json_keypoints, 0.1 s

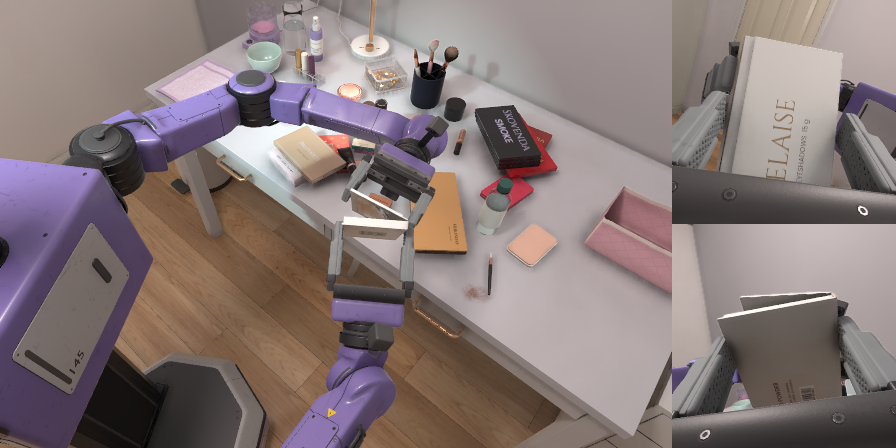R 522 143 367, -4 87 49, 100 5 -1, 85. L 527 201 354, -28 -94 18, -93 32 20, 94. Camera 524 -225 882, -9 59 -80, 99 15 0
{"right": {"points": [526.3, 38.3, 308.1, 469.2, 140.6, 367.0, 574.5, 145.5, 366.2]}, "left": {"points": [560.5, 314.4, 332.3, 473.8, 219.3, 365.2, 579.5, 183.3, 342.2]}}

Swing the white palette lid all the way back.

{"right": {"points": [526.0, 38.8, 308.0, 472.6, 141.1, 367.1, 570.5, 145.6, 366.5]}, "left": {"points": [555.2, 318.4, 334.6, 473.6, 217.9, 364.3, 582.3, 188.8, 345.8]}}
